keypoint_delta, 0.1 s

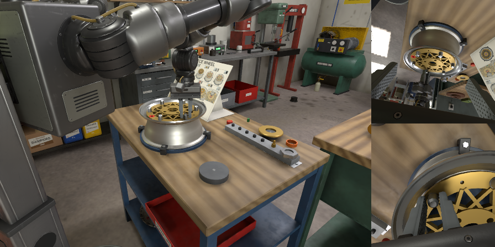R -2 340 797, 0 100 0, -100 0 -2, 21. L -269 171 1072, 44 77 -46, 72 0 69, 110. Base. Camera 477, 0 43 90, 100 1 0

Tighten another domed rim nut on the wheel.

R500500500505500501496500501 L500500500 B500500500
